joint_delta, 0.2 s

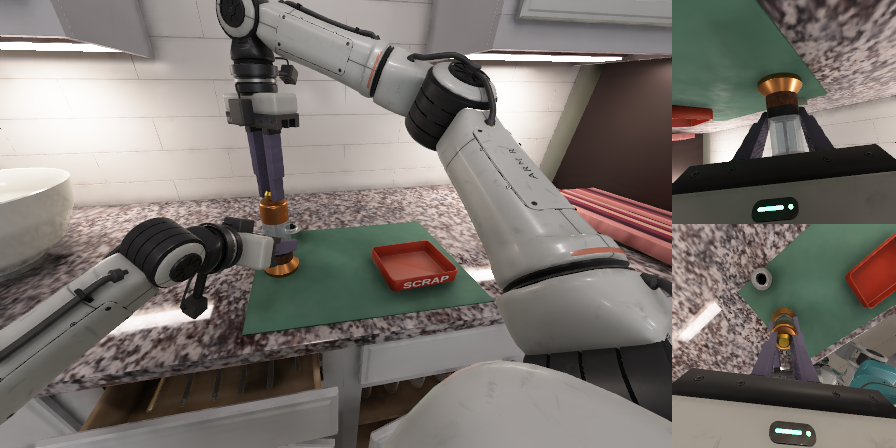R joints 126 35 -104 63 113 -110 -69, 521 -288 183, 0 0 -100, -99 -13 0, 25. L joints 77 -6 -71 79 53 -49 21, 521 -290 66, 39 -77 -50, 89 45 0, 52. Torso joints 269. Base. Head -46 29. Camera 133 -65 350, 61 -63 -48, -72 -70 0

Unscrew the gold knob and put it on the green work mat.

R492502514501491495208476 L499500500499500501500488 T501 B500500500
